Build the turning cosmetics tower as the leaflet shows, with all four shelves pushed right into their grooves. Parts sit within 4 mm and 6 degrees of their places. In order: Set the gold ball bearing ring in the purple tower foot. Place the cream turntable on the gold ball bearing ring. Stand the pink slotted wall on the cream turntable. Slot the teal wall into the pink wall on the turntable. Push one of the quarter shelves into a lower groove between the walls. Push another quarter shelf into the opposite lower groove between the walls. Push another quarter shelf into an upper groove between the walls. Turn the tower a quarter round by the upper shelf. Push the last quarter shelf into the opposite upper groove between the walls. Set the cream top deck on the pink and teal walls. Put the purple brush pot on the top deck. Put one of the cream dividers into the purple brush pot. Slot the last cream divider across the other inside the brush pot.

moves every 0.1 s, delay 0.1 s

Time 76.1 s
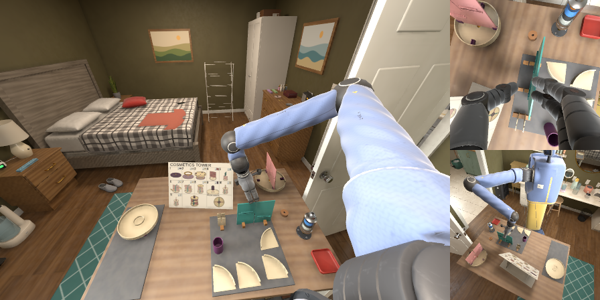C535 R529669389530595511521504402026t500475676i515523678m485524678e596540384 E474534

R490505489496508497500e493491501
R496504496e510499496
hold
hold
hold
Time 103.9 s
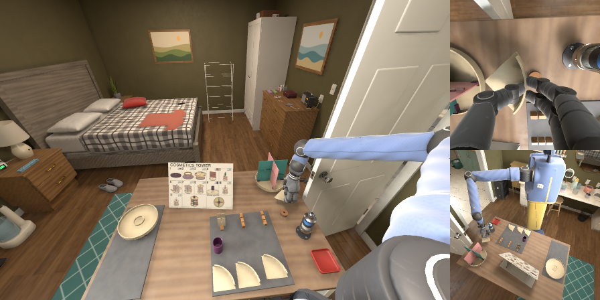C534 R590699411499600503507503400000t500491676i515510678m485509678e653561342 E474534

R523494525502463500500
R523493525502464500500
R522493525503465500500
R519495524503467500500
R513502524502473500500
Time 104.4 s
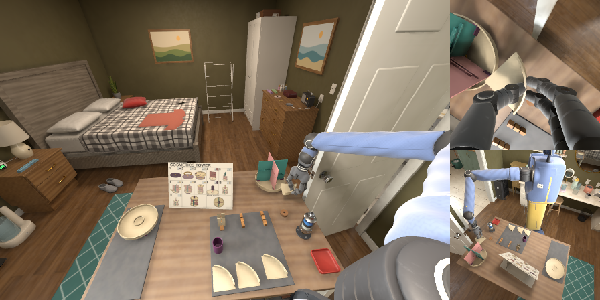C534 R603695424496600504567506426000t500491676i515510678m485509678e655560339 E474534

R505509524502481499500e490499515
R498514520501490499500t500518491i500485493
R494514514
R495510507500499500500
hold
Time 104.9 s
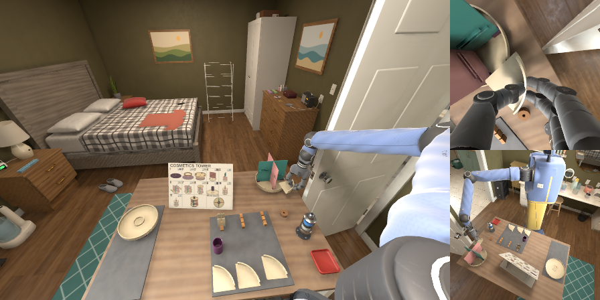C534 R606700435494600505586507449000t500491676i515510678m485509678e650560345 E474534

hold
hold
hold
hold
hold
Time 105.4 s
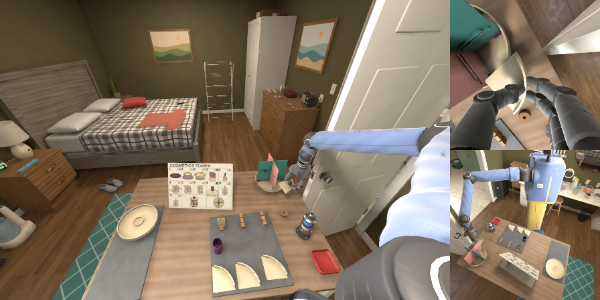C535 R606700435494600505586508450000t500491676i515510678m485509678e650560345 E474534

hold
hold
hold
hold
R497501500
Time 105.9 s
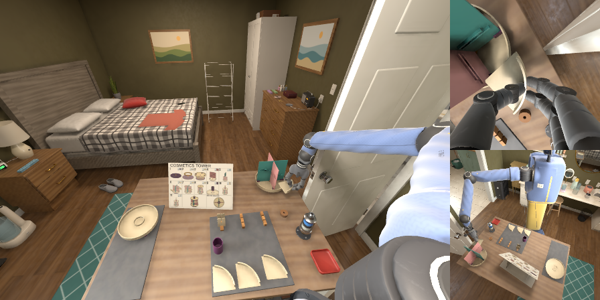C534 R606700435494600505586508450000t500491676i515510678m485509678e650560346 E474534

R494502500
R492502500499499501500
R492502500
R493502500
R493503501
